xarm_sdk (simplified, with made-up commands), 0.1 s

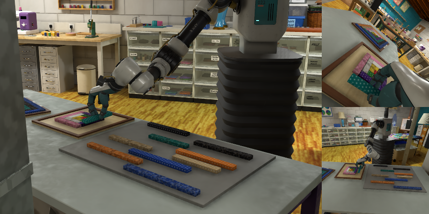R 324 -645 892, -11 -13 -99, -60 -78 17, 18, tips 16 29 125, 24 62 126, 7 62 125, -10 42 57, -22 42 52. Base. Camera 1732 -411 1316, -96 0 -27, -1 100 0
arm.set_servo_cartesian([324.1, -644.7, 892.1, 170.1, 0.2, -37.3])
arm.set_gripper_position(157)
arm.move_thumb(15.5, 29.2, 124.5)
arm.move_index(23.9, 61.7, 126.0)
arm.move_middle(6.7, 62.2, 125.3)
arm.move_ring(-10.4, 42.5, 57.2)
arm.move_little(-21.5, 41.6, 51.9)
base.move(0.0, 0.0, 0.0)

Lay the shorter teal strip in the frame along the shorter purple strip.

arm.set_servo_cartesian([315.7, -657.1, 886.2, 169.8, -0.1, -39.8])
arm.set_gripper_position(29)
arm.move_thumb(15.9, 38.1, 122.5)
arm.move_index(23.0, 56.6, 124.5)
arm.move_middle(6.5, 58.8, 124.0)
arm.move_ring(-10.6, 42.7, 56.9)
arm.move_little(-20.8, 40.9, 52.5)
base.move(-0.1, -0.2, 0.0)
